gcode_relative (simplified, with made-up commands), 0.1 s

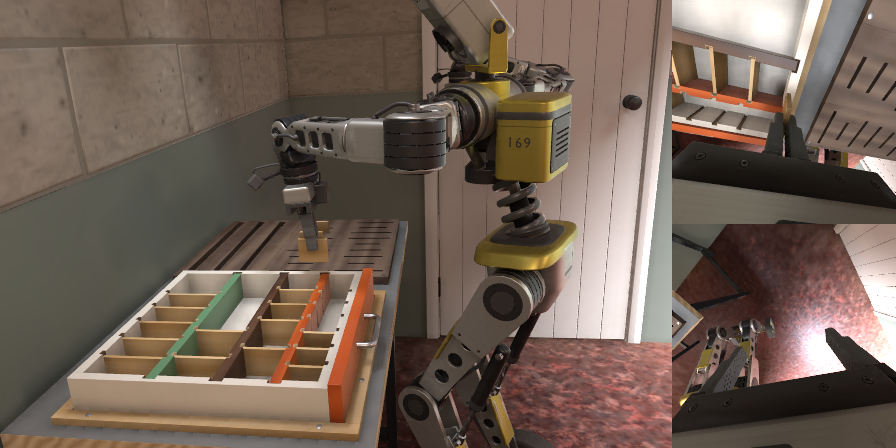R 270 -395 211, 0 0 -100, 0 -100 0, 110. L 208 420 105, -9 -5 -100, 44 -90 0, 5. Base. Camera -431 1212 455, 57 -77 -30, -82 -58 -6

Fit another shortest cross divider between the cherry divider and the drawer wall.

T2 G91 G1 X-16.1 Y16.3 Z-0.7 A0.0 B0.0 C0.0 S0.0
